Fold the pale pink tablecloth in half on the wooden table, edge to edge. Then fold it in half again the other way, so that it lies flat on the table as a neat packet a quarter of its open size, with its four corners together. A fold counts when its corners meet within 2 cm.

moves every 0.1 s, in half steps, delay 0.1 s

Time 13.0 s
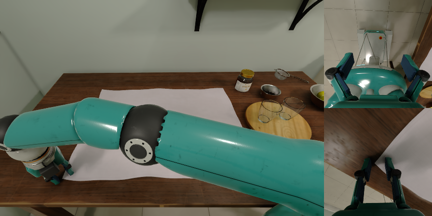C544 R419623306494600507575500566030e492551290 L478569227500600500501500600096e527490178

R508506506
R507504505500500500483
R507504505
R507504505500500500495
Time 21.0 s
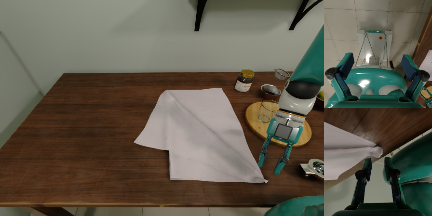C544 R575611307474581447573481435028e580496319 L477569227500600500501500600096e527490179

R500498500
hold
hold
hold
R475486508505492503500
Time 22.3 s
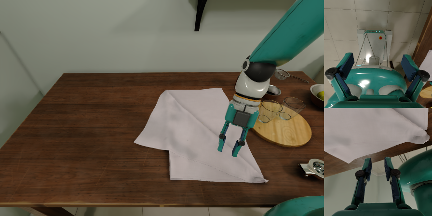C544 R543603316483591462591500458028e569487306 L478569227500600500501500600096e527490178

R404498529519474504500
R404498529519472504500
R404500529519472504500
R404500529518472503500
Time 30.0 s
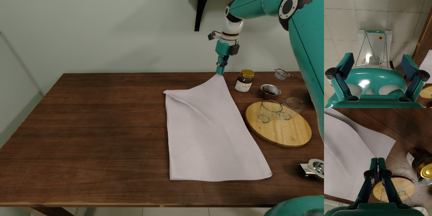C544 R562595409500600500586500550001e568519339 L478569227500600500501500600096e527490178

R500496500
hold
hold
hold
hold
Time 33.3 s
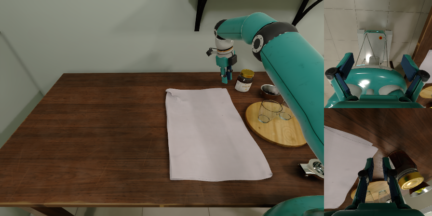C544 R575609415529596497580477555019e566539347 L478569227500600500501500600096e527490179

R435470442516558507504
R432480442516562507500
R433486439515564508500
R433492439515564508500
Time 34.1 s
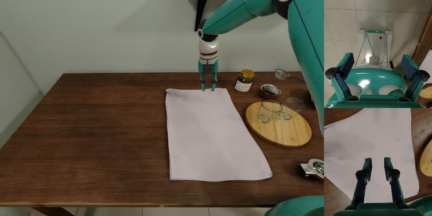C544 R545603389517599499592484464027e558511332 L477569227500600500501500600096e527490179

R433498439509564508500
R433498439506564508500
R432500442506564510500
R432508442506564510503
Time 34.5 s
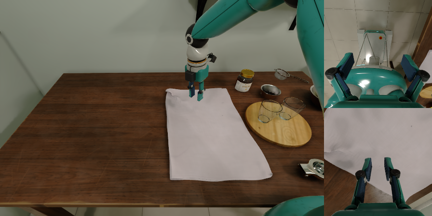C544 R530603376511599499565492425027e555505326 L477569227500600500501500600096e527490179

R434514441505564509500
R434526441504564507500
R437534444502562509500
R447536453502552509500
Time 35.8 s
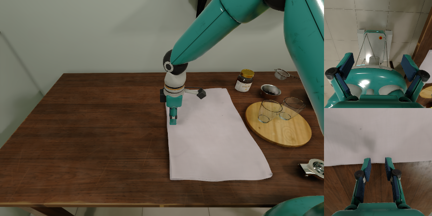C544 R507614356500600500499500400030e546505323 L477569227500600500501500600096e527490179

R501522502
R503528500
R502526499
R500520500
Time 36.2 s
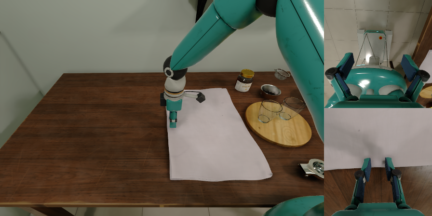C544 R508619357500600500499500400030e544507325 L477569227500600500501500600096e527490179

R500514500
R494506500
R486500499
R482498500
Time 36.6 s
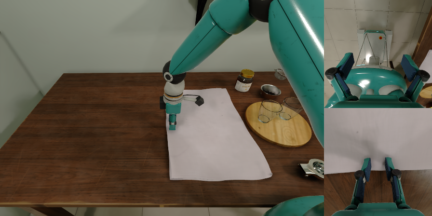C544 R507622357500600500499500400030e543509326 L477569227500600500501500600096e527490178

R484498500
R492498499
hold
hold
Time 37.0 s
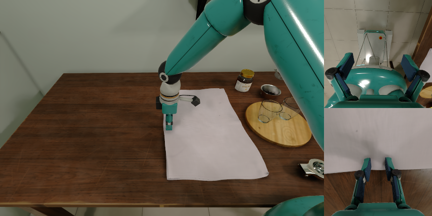C544 R504622357500600500499500400030e541510326 L477569227500600500501500600096e527490178

R500484500
R503470503500498500500
R517456514500484500500
R535448528500466500500
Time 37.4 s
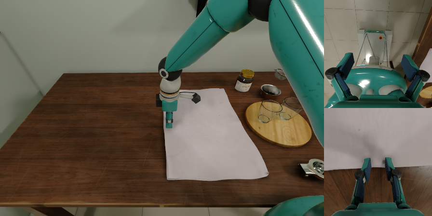C544 R504618357500600500501500400030e542509325 L477569227500600500501500600096e527490179

R549444540499452498500
R558444547499442498500
R562454552499438498500
R564468554497436497500
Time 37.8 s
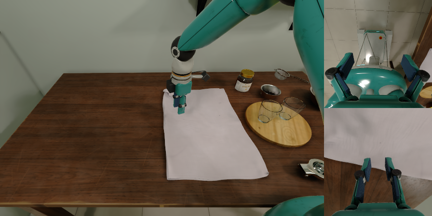C544 R515606366501600500539500408030e550503323 L477569227500600500501500600096e527490179

R565482552496434498500
R564490554497434500500
R564496554499434498500
R564498554499434498500
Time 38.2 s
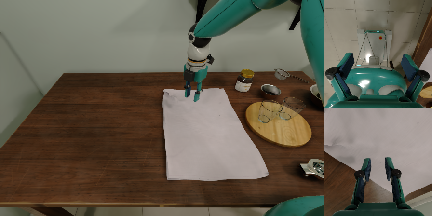C544 R529603378502600498578498437030e556504326 L477569227500600500501500600096e527490179

R565498552497434500500
R565498552497434500500
R564498554499434498500
R564498554499434498500
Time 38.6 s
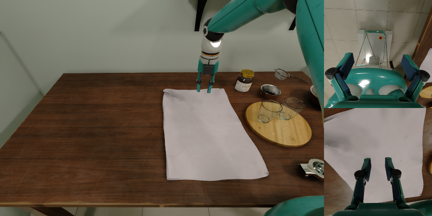C544 R544603390503600497598497482030e560508331 L478569227500600500501500600096e527490178

R564500554497434500500
R564502554497436500500
R564506554497436500500
R564512554497434500500
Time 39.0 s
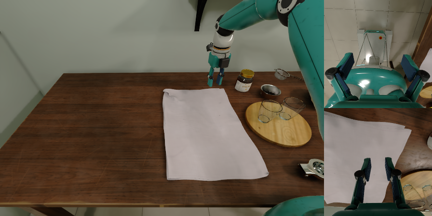C544 R558604401504600497595497530030e565516337 L478569227500600500501500600096e527490178

R564522554496434501500
R561530551496436501500
R553532544497444500500
R543528535500456500500
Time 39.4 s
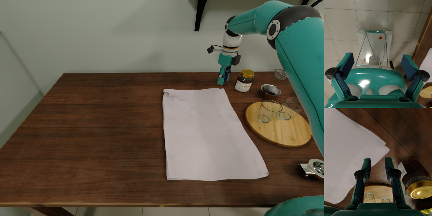C544 R571609413505600495570500571030e570531345 L478569227500600500501500600096e527490178

R525516521500476500500
R508504506500492500500
hold
hold
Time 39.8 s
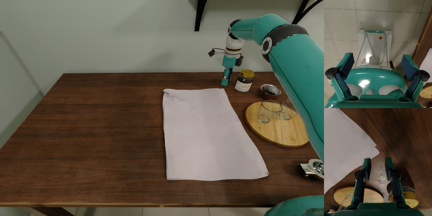C544 R576613416505600496558500581030e573541348 L478569227500600500501500600096e527490178

R501514502499510498500
R503532500497518497500
R502540499497516497500
R502534499500512497500
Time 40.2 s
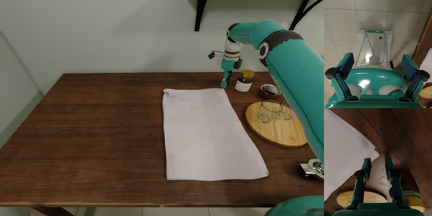C544 R576617416506600494565500576030e572545349 L478569227500600500501500600096e527490179

R502528499
R500520500500502500492
R497510497
R495506494500500500485
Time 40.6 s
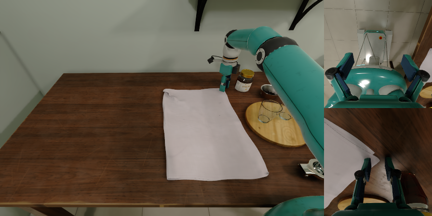C544 R576622416507600494568500574027e572549349 L478569227500600500501500600096e527490178

R496506495
R498506494499500498492
R495506494
R495506494500500500495
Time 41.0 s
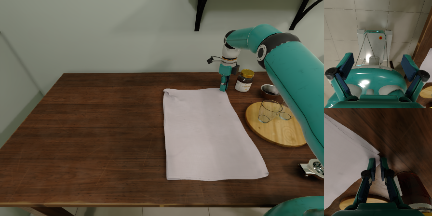C544 R575622415507600493568500574006e572546349 L478569227500600500501500600096e527490179

R495506494
R495504494
R495504494
hold
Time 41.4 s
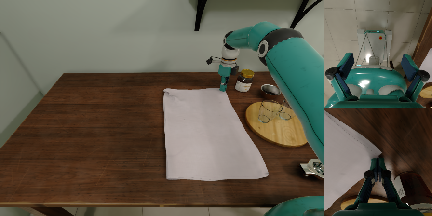C544 R574623414507600494568500573001e571543349 L478569227500600500501500600096e527490179

R499500498
R499498498
R494488492
R487476488
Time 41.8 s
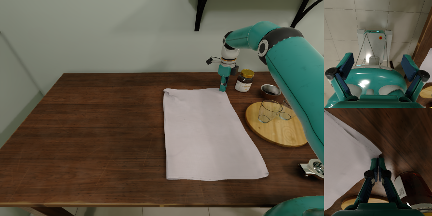C544 R573622413507600494568500574001e571543348 L478569227500600500501500600096e527490179

R480460483500502500500
R478454477500504500500
R478454477
R478458480501502502500
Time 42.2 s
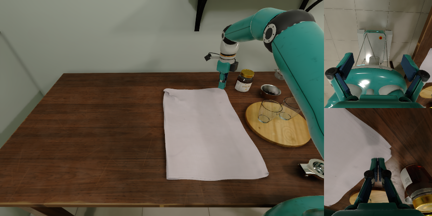C544 R569614409507600494569500572001e569533346 L477569227500600500501500600096e527490179

R487474488
hold
hold
hold
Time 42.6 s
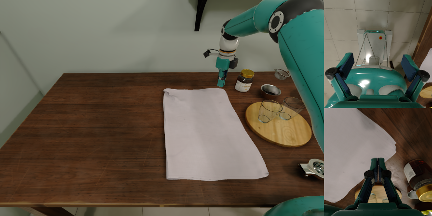C544 R567610407506600494569500572001e568526343 L477569227500600500501500600096e527490179

R512504511501490502530
R522512520502480506500
R528516524504478507500
R528514524505478506500
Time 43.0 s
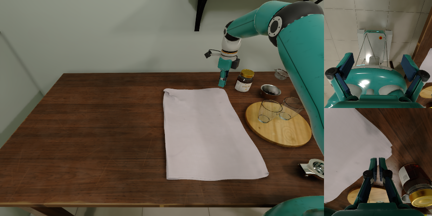C544 R570612410504600496562501578009e570529344 L477569227500600500501500600096e527490178

R527514522505476506500
R524516522505478506500
R516520513503486503500
R504522505
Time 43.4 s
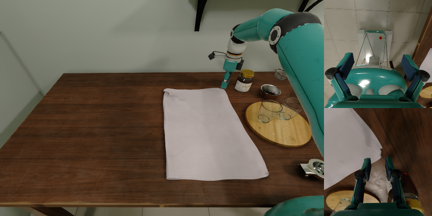C544 R575616414500600500549500587031e574534346 L478569227500600500501500600096e527490178

R500524500
R500526500
R500522500
R500516500500500500494
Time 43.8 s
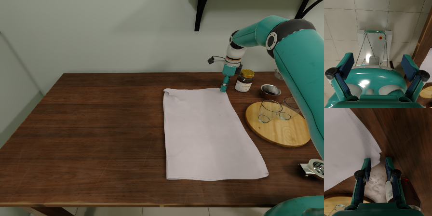C544 R575622414500600500548500588031e574538347 L477569227500600500501500600096e527490178

R499506498
R498506494500500500488
R496506493
R498506494502500499491
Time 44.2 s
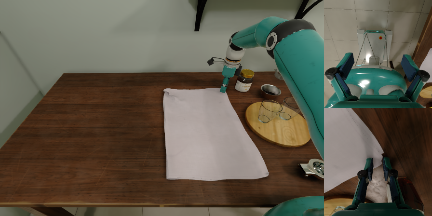C544 R575623414500600500548500588019e574538347 L477569227500600500501500600096e527490179

R498506494
R498506494500500500493
R496506493
R498506494
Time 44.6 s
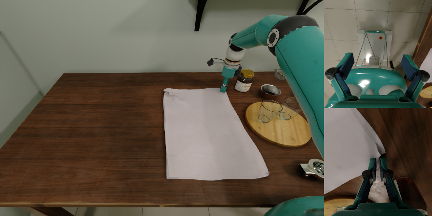C544 R574623412500600500548500588005e573536347 L477569227500600500501500600096e527490179

R496506493499500498495
R495506491
R498504494
hold
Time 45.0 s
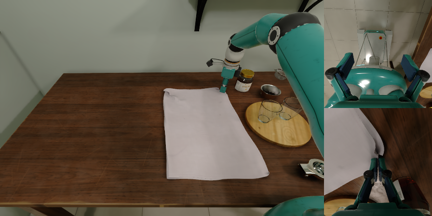C544 R573623411500600500547500588002e573534346 L477569227500600500501500600096e527490179

R500502497
R499498496
R494488492500502500500
R488476489500504500500
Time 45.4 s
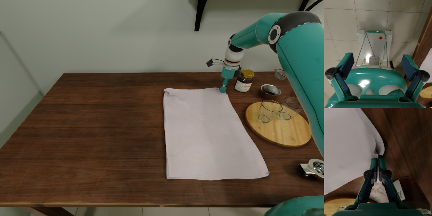C544 R573623411500600500548500588002e573534346 L477569227500600500501500600096e527490179

R482462481500506500500
R476456478500506500500
R476456478500504500500
R479460481498504501500
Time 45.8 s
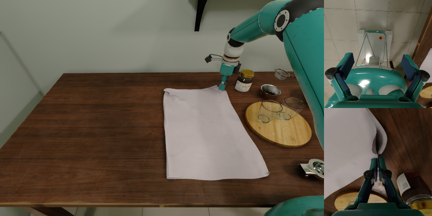C544 R569615407500600501551499586002e571526343 L477569227500600500501500600096e527490179

R488474489
hold
hold
hold
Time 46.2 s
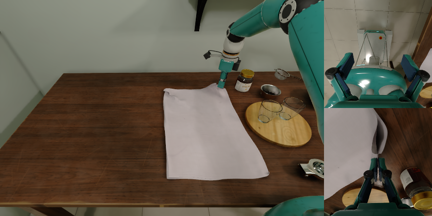C544 R566611405500600500552500585002e570521340 L478569227500600500501500600096e527490179

hold
hold
R513512510500498500500
R525526518500494500500
R531536524500494500500
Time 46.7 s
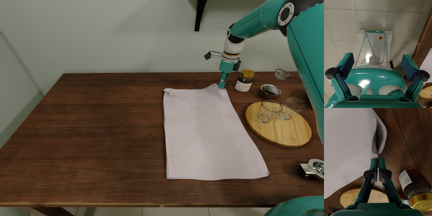C544 R568613406500600500551500586002e570522341 L477569227500600500501500600096e527490178

R528536526500494500500
R519532523
R514524517502498499512
R508512512
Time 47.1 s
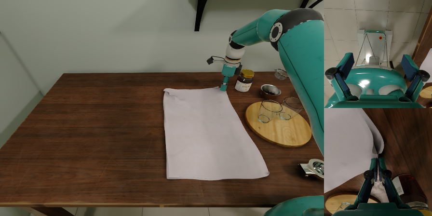C544 R573620411500600499548501588002e573532345 L477569227500600500501500600096e527490178

R504502507501500502526
R504498507
R505498509
R506498510
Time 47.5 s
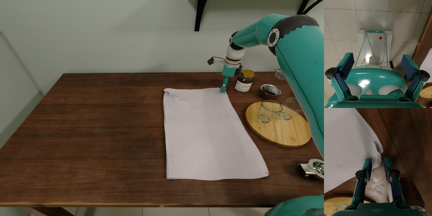C544 R575621413499600500548500588028e574536347 L478569227500600500501500600096e527490178

R508496512
R508496512
R506492510
R504482505500500500503
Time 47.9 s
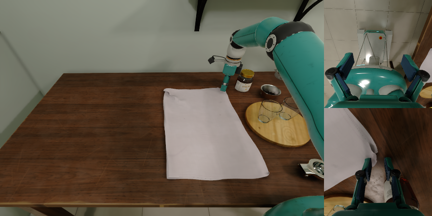C544 R576621416499600500548500588028e574539348 L478569227500600500501500600096e527490178

R500470497
R498470494502490499500
R496474495502482499500
R496478495500478500500
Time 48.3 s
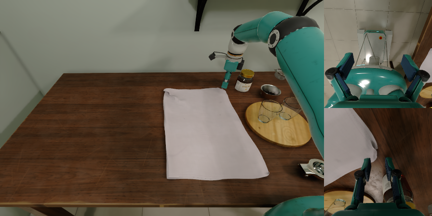C544 R576616415500600501543500590031e574536347 L478569227500600500501500600096e527490179

R496478495498478501500
hold
R499494498500496500500
hold
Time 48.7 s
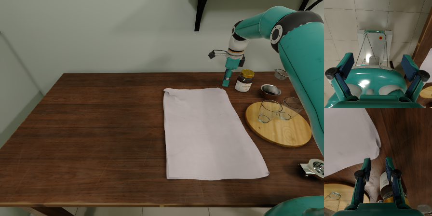C544 R575613415499600500532500595031e574534346 L478569227500600500501500600096e527490179

hold
R504512499500486500503
R507528496500474500500
R507538496500474500500
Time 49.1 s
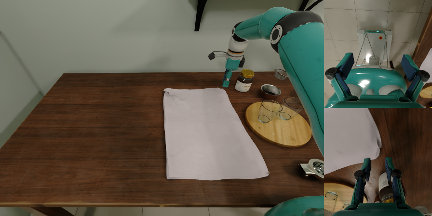C544 R575615414500600500525500597032e574534346 L477569227500600500501500600096e527490179

R505538496500482500500
R503532497500490500500
R502522499500496500493
R502512496
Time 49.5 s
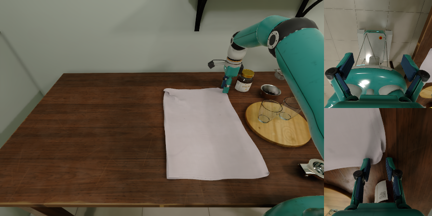C544 R576623414500600500513500599034e574537347 L477569227500600500501500600096e527490178

R501506492500500500486
R500506494
R500506494500500500490
R501506492500500500490
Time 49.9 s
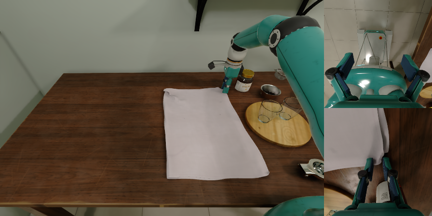C544 R576623412499600500513500599019e574536347 L477569227500600500501500600096e527490179

R499506493502500499492
R499506493
R499506493500500500495
R501506492
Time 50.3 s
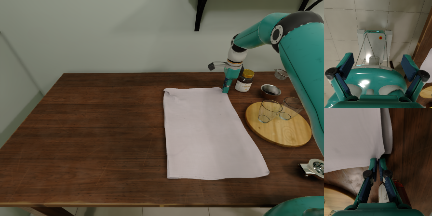C544 R576623411500600500513500599003e574534346 L478569227500600500501500600096e527490179

R499504490
hold
hold
R500502497
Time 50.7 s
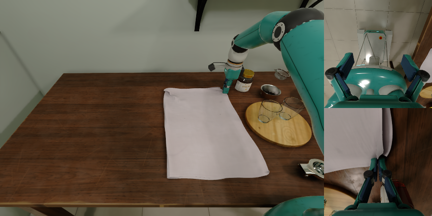C544 R576623410500600500513500599002e574532345 L478569227500600500501500600096e527490179

R500498497499502498500
R495488494499504498500
R485476489500506500500
R479462484501510502500
R478456480500512500500
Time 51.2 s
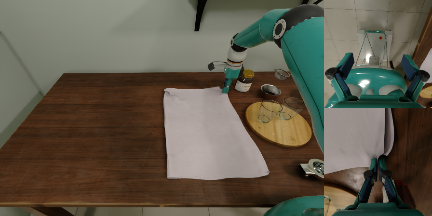C544 R575621408500600500515500599002e573529344 L478569227500600500501500600096e527490178

R476454478500512500500
R479460481498510501500
R487474490498506501500
hold
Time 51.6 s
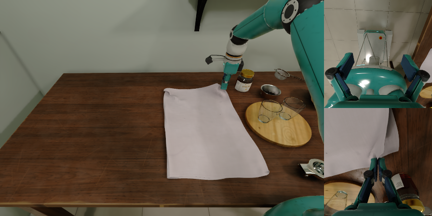C544 R569612404500600501524499597002e571520340 L477569227500600500501500600096e527490179

hold
hold
R502498499
hold
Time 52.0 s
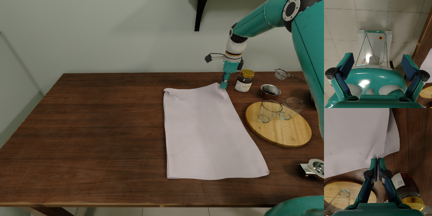C544 R569611404500600500524500597002e571520340 L477569227500600500501500600096e527490178

R495488494500504500500
R480470483500510500500
R467454470500516500500
R458444462499520498500
